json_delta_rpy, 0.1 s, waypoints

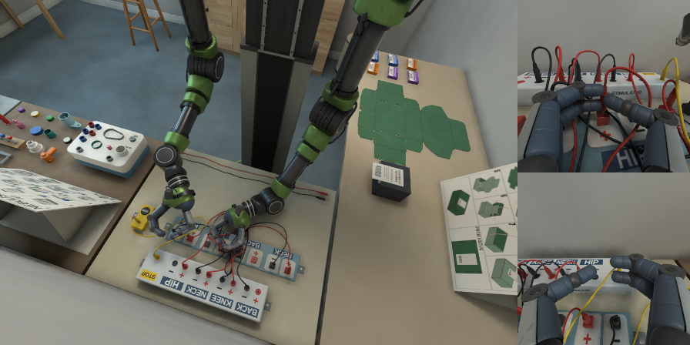R 541 -142 128, 96 5 -27, 7 -100 4, 17, tips 0 -18 130, 12 16 131, -12 17 131. L 508 -1 54, 98 -19 3, -19 -98 -4, 0, tips 0 8 126, 12 -8 130, -12 -9 130. Base. Camera 664 124 810, -52 -10 -85, -28 96 6

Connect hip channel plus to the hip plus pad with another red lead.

{"right": {"position": {"x": 0.2, "y": 0.9, "z": -0.4}, "rotation": {"roll": -0.1, "pitch": 0.3, "yaw": 0.0}, "thumb": {"thumb_x": 0.0, "thumb_y": 0.2, "thumb_z": -0.1}, "index": {"index_x": 0.0, "index_y": -0.1, "index_z": 0.1}, "middle": {"middle_x": 0.0, "middle_y": -0.1, "middle_z": 0.1}}, "left": {"position": {"x": 0.0, "y": -0.9, "z": -0.9}, "rotation": {"roll": 0.3, "pitch": 2.0, "yaw": 0.0}, "thumb": {"thumb_x": 0.0, "thumb_y": -0.5, "thumb_z": -0.5}, "index": {"index_x": 0.0, "index_y": 0.0, "index_z": -2.5}, "middle": {"middle_x": 0.0, "middle_y": 1.0, "middle_z": -2.5}}, "base": {"forward": -0.3, "left": 0.1, "turn_left": 0.0}}
